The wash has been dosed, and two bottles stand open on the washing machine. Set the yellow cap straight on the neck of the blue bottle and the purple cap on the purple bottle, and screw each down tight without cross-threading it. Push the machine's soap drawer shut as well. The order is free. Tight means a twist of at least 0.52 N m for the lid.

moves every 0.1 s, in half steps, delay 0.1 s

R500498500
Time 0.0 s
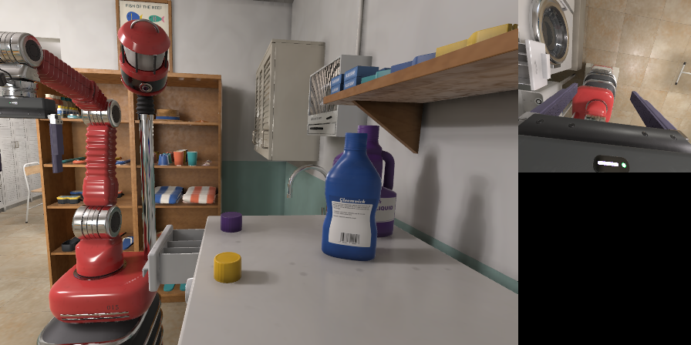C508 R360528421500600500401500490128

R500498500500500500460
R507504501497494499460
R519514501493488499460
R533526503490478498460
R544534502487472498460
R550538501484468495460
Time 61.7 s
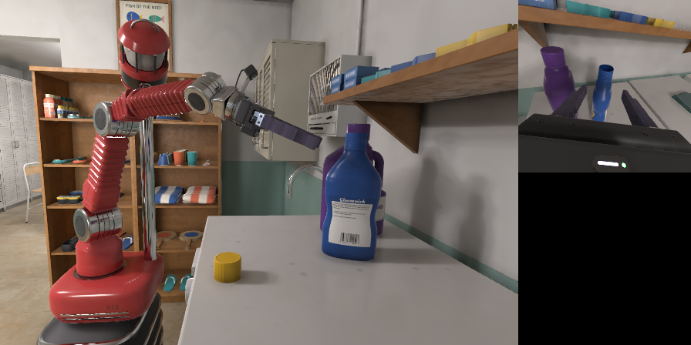C508 R536505399589538474472500404084

R571498480
R569498481
R560500486
R548500488
R534498491
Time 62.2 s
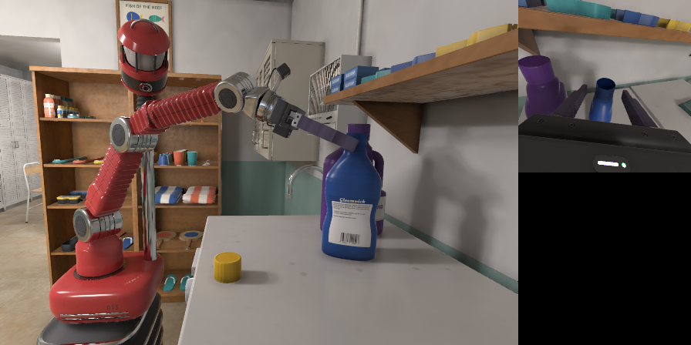C508 R552506395589538474472500404084

R523498492
R513496495
hold
hold
R499496503500500500460
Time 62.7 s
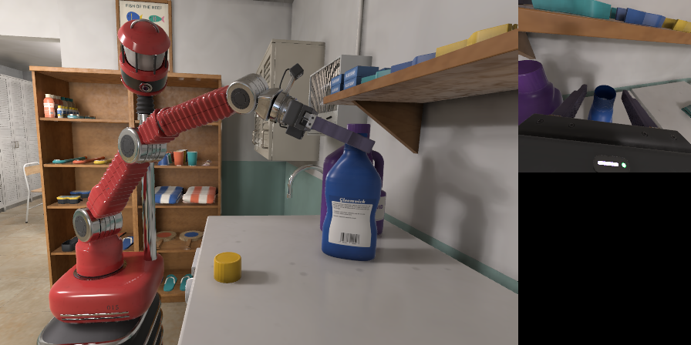C508 R558506393589538474472500404084

R499498503500500500460
R500498500500500500460
R500498500
hold
R499496503500500500460
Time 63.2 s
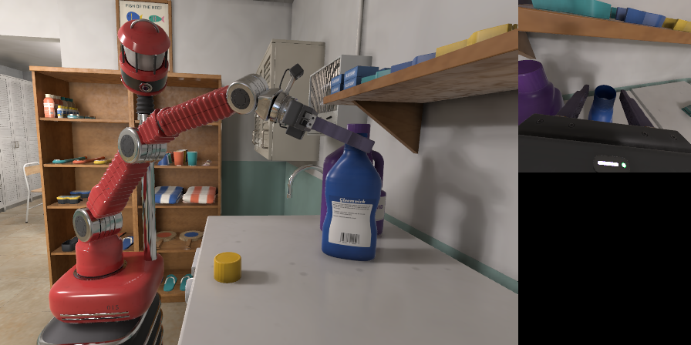C508 R558506393589538474472500404065

R500496500500500500460
R500498500500500500460
R500498500500500500460
R498498501500500500490
R498498501500500500490
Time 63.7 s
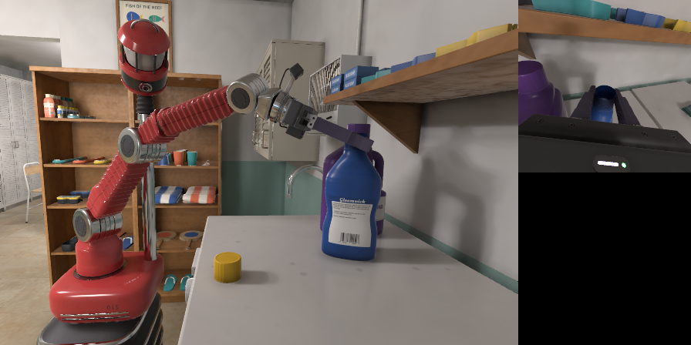C508 R558506393589538474471500404044

R500498500500500500490
hold
hold
hold
hold
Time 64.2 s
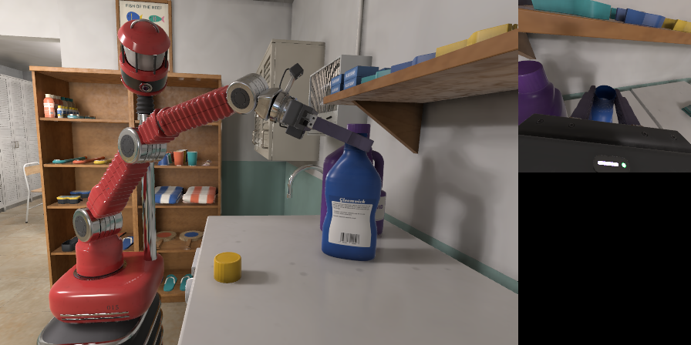C508 R558506393589538474472500404044

hold
R498488501
R498480501
R491476505
R484474508
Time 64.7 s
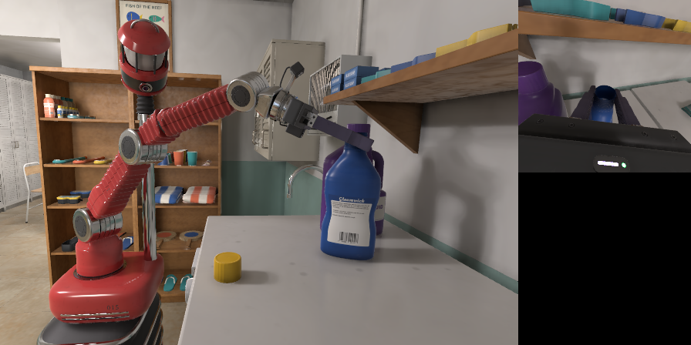C508 R558505393588539474472500404044

R474482514
R464486517500498500500
R451486524
R443488528
R435490535499498503500
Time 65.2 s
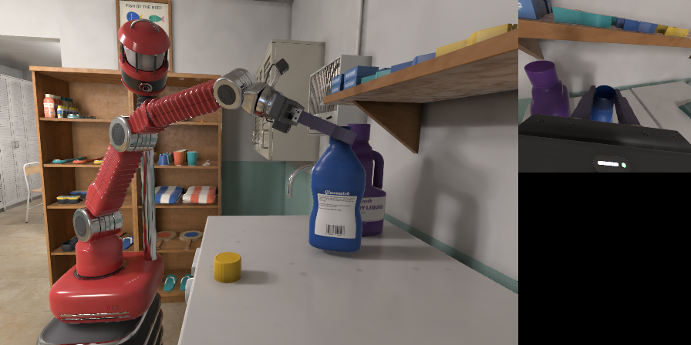C508 R549502397589537474472500404044

R429494538501496502500
R426492539500496500500
R425494542
R426494544499498503500
R430494546
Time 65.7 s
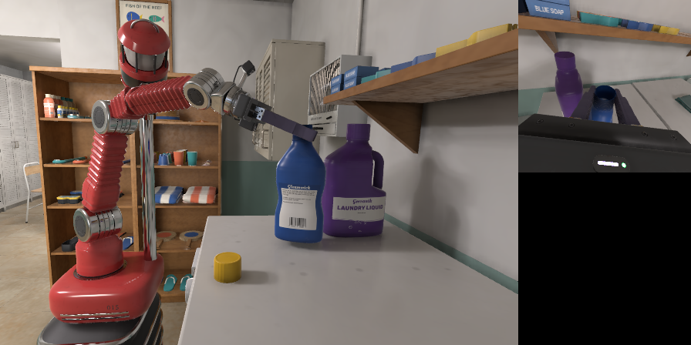C508 R528502408590537476475500403044

R430494546500496500500
R430494546
R430496544
R431494546500498500500
R432494547500496500500
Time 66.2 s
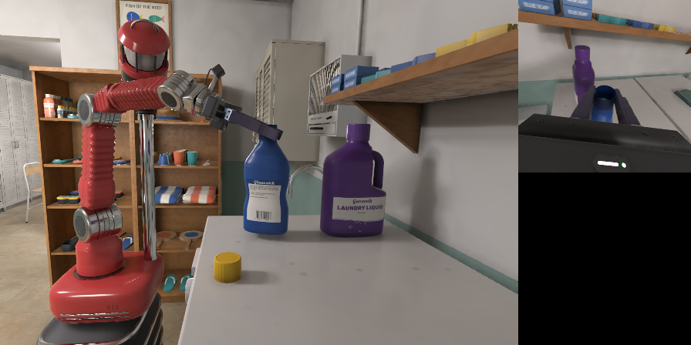C508 R512502419590537478476500403044

R431494546
R437496543
R443496537500498500500
R452498533
R459498526500498500500
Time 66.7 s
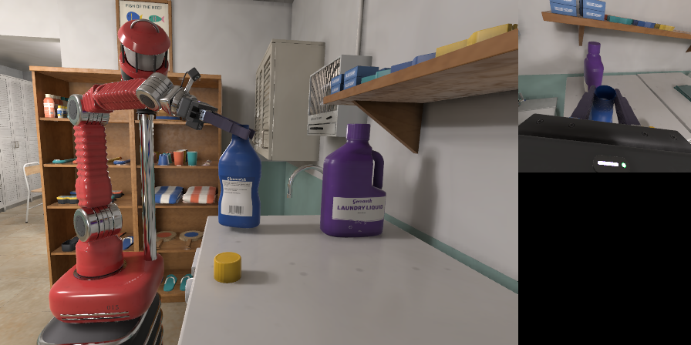C508 R495502430591538480478500402044

R469500519
R478502514
R489506508
R497510504
R500512500
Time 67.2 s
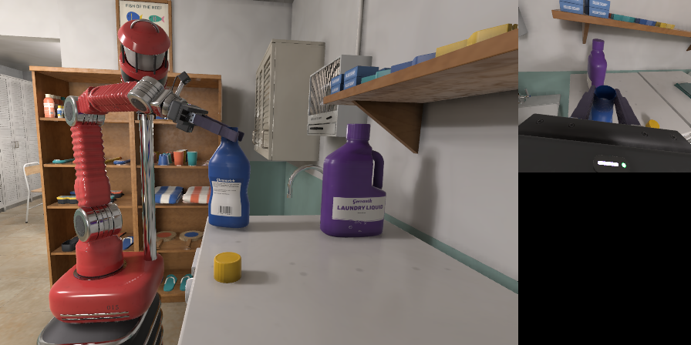C508 R489505434591537480479500402044

R498512501500500500540
R498508501
hold
hold
hold
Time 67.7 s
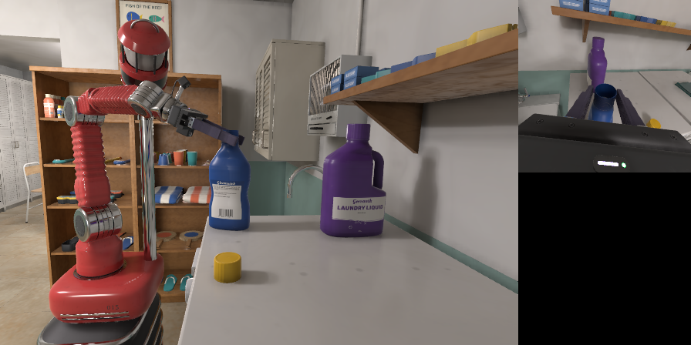C508 R489507434591537480479500402063

hold
hold
hold
hold
hold
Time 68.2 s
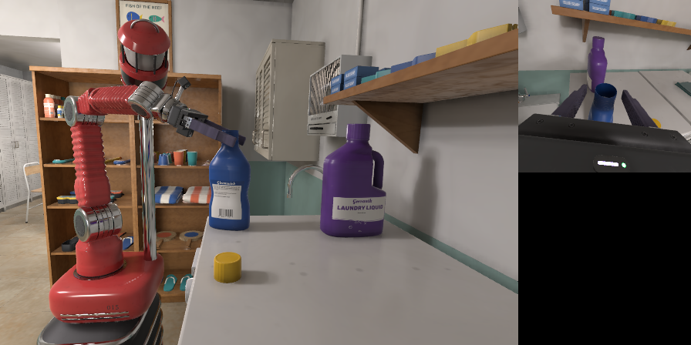C508 R489507434591537480479500402084

R475498504501498502496
R447500510
R419512514499498503500
R408534510501496506500
R409554494502494508500
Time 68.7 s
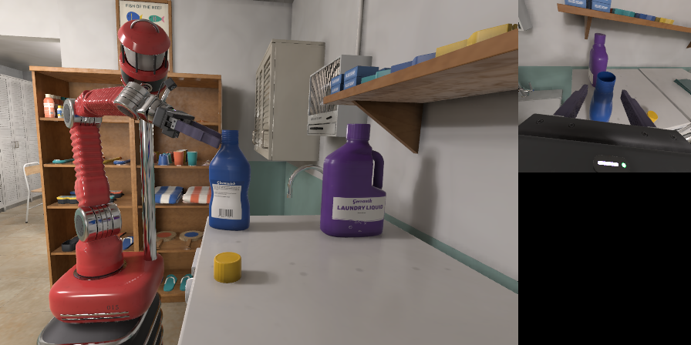C508 R474510436590539482481500402080

R421566474502494508500
R448566444502496508500
R476562420502496508500
R500558402
R515552399
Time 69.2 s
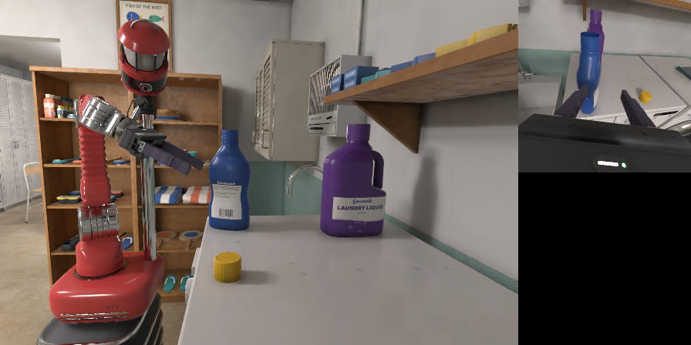C508 R462525423589544487485500401080

R521552398499502503500
R524550401
R525552403
R524556405501502502500
R525556407
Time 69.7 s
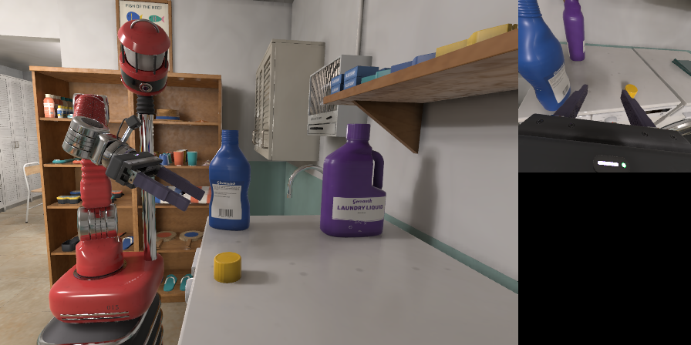C508 R469541394588546487485500401080

R526554409
R525550419498504501500
R520542431
R514530450
R509520461500502500500
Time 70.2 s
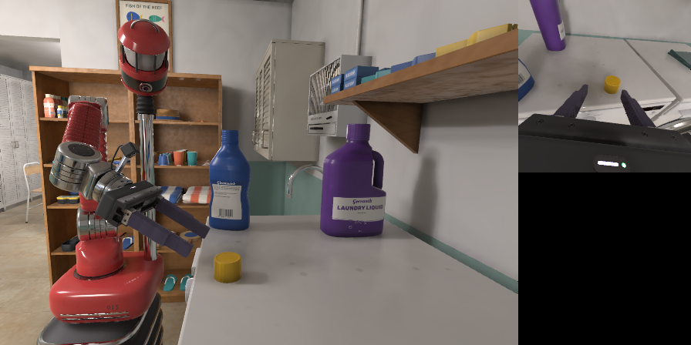C508 R474553376587547486484500401080

R506508481
hold
hold
hold
hold
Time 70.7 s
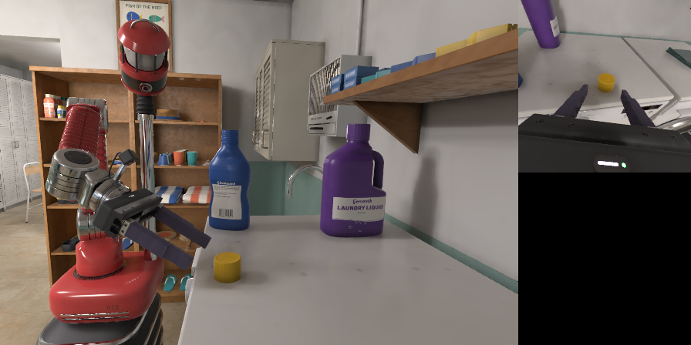C508 R475555372587547485483500401080

hold
R519506497
R539514493
R555522489
R560520489
R555516489
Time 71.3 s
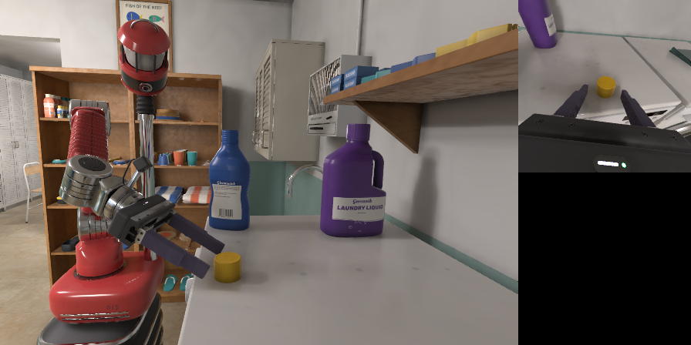C508 R486560370587547485483500401080

R545510492
R533504494
R524502499
R512498498
hold
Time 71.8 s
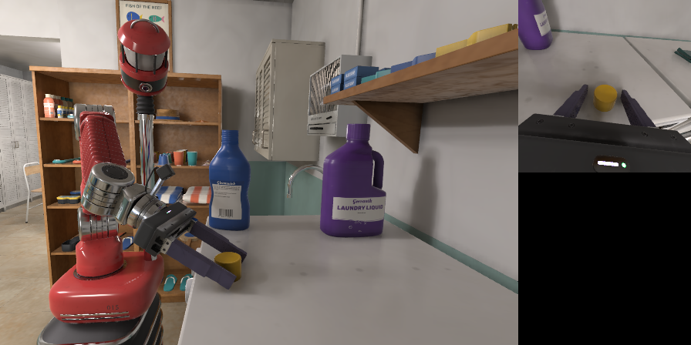C508 R494562369587547485483500401080

hold
R498498501500500500460
R498498501500500500460
R500498500500500500460
hold
R501498502500500500460
R499496503500500500460
